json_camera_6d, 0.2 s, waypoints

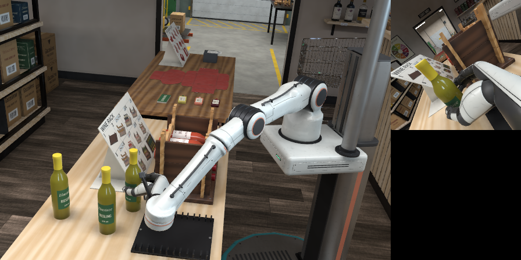R -216 199 1472, -75 5 66, 63 -28 73, 51, tips 21 30 176, 33 102 178, 9 103 177, -14 57 90, -30 56 81. Base. Camera 897, 6 -91 -41
{"arm": {"position": [-0.216, 0.199, 1.472], "rotation": [-0.223, -0.959, -0.175, 0.628, -0.279, 0.727], "gripper": 0.051, "thumb": [0.021, 0.030, 0.176], "index": [0.033, 0.102, 0.178], "middle": [0.009, 0.103, 0.177], "ring": [-0.014, 0.057, 0.090], "little": [-0.030, 0.056, 0.081]}, "base": [0.000, 0.000, 0.000]}

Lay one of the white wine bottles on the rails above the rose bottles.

{"arm": {"position": [-0.216, 0.187, 1.466], "rotation": [-0.223, -0.959, -0.175, 0.628, -0.279, 0.727], "gripper": 0.036, "thumb": [0.025, 0.069, 0.164], "index": [0.031, 0.079, 0.172], "middle": [0.008, 0.082, 0.170], "ring": [-0.014, 0.057, 0.086], "little": [-0.029, 0.057, 0.078]}, "base": [0.000, 0.000, 0.000]}
